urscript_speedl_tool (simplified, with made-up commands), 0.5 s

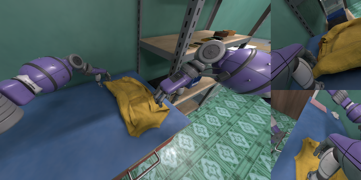R 136 299 257, 0 100 0, -97 0 -24, 44, tips 15 17 124, 21 76 125, 4 77 126, -13 77 122. L -201 363 483, 9 99 5, -56 10 -82, 46, tips 15 -16 124, 21 -78 125, 4 -77 125, -12 -78 122. Base. Head -14 41. Camera 1192, 0 66 75, 100 0 0

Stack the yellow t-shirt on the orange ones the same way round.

right: speedl(in_tool([0.000, 0.000, 0.000, 0.00, 0.00, 0.00]), a=5)
right: rq_move(137)
right: set_thumb([0.000, 0.000, 0.000])
right: set_index([0.000, 0.000, 0.000])
right: set_middle([0.000, 0.000, 0.000])
right: set_ring([0.000, 0.000, 0.000])
left: speedl(in_tool([0.000, 0.000, 0.000, 0.00, 0.00, 0.00]), a=5)
left: rq_move(170)
left: set_thumb([0.003, -0.025, -0.003])
left: set_index([0.000, 0.016, -0.002])
left: set_middle([0.000, 0.012, -0.003])
left: set_ring([0.000, 0.019, 0.000])
set_base([0.000, 0.000, 0.000])
set_head([0.00, 0.00])
